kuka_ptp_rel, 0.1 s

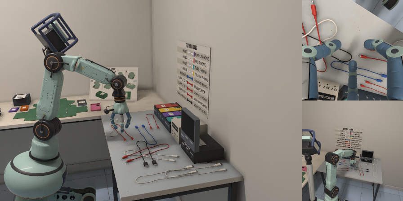R joints 20 -5 106 5 66 -111, 376 -120 122, 0 0 -100, 0 100 0, 48, tips 0 -32 147, 28 16 147, -28 16 147. Torso joints 74. Base. Camera 263 -1521 710, 19 94 -30, 98 -20 -2

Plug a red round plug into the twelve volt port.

PTP_REL {A1 -0.07, A2 0.07, A3 -0.06, A4 -0.04, A5 0.01, A6 0.08}
GRIP(48.4)
SET_base({forward 0.6, left 0.3, turn_left 0.63})
